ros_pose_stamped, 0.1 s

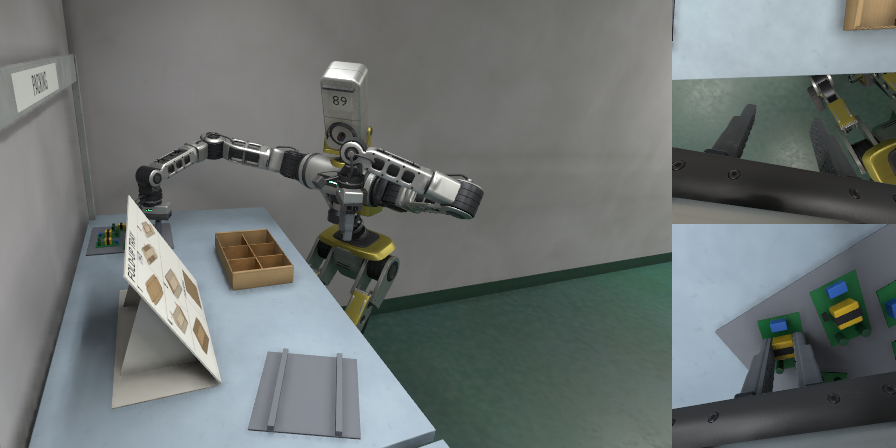R 495 -419 23, 0 0 -100, 67 -74 0, 21. L 340 220 211, 0 0 -100, -71 -71 0, 60. Base. Camera 1182 757 615, -77 -52 -36, -59 80 9
right_pose: {position: {x: 0.4951, y: -0.4190, z: 0.0234}, orientation: {x: 0.932, y: 0.362, z: 0.000, w: 0.000}}
right_gripper: {position: 0.0210}
left_pose: {position: {x: 0.3402, y: 0.2199, z: 0.2112}, orientation: {x: -0.923, y: 0.384, z: 0.000, w: 0.001}}
left_gripper: {position: 0.0600}
base: {forward: 0.0000, left: 0.0000, turn_left: 0.000}

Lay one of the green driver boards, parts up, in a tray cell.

right_pose: {position: {x: 0.4950, y: -0.4180, z: 0.0414}, orientation: {x: 0.932, y: 0.361, z: 0.000, w: 0.000}}
right_gripper: {position: 0.0000}
left_pose: {position: {x: 0.3403, y: 0.2200, z: 0.2112}, orientation: {x: -0.923, y: 0.384, z: -0.001, w: 0.001}}
